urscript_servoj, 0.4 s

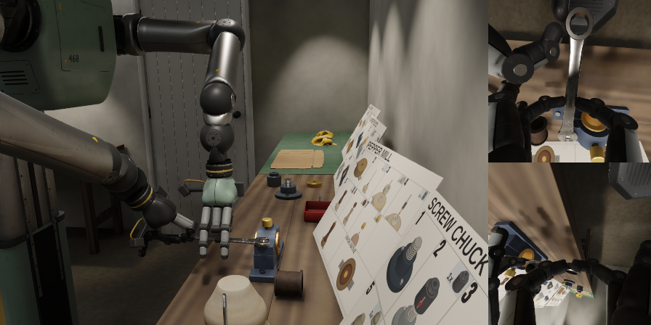R joints 55 53 -111 127 -10 -40 -53, 357 -65 75, 33 48 -81, -94 19 -27, 4, tips 0 -12 129, 23 102 129, 0 10 130, -23 101 131. L joints 87 0 -121 89 -55 -3 88, 451 -52 79, 2 -6 -100, 2 100 -6, 11, tips 0 16 129, 23 -78 145, 0 -12 132, -23 -78 145. Torso joints 915. Base. Camera 676 -868 435, -20 96 -21, 98 19 -4
servoj([0.9595, 0.9226, -1.9326, 2.2093, -0.1705, -0.6964, -0.9178]) # right
rq_move(247) # right
set_thumb([0.000, -0.012, 0.129]) # right
set_index([0.023, 0.102, 0.129]) # right
set_middle([0.000, 0.010, 0.130]) # right
set_ring([-0.023, 0.101, 0.131]) # right
servoj([1.5261, -0.0047, -2.1196, 1.5510, -0.9621, -0.0554, 1.5379]) # left
rq_move(233) # left
set_thumb([0.000, 0.016, 0.129]) # left
set_index([0.023, -0.078, 0.145]) # left
set_middle([0.000, -0.012, 0.132]) # left
set_ring([-0.023, -0.078, 0.145]) # left
set_torso([0.915])
set_base([0.000, 0.000, 0.0000])

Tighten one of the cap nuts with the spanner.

servoj([0.9629, 0.8977, -1.9438, 2.2110, -0.1528, -0.7288, -0.8852]) # right
rq_move(245) # right
set_index([0.023, 0.103, 0.129]) # right
set_middle([0.000, 0.011, 0.132]) # right
set_ring([-0.023, 0.104, 0.128]) # right
servoj([1.5308, 0.0028, -2.1258, 1.5610, -0.9544, -0.0549, 1.5119]) # left
rq_move(255) # left
set_thumb([0.000, 0.009, 0.125]) # left
set_middle([0.000, 0.003, 0.121]) # left
set_ring([-0.023, -0.077, 0.145]) # left
set_base([0.000, 0.000, 0.0003])
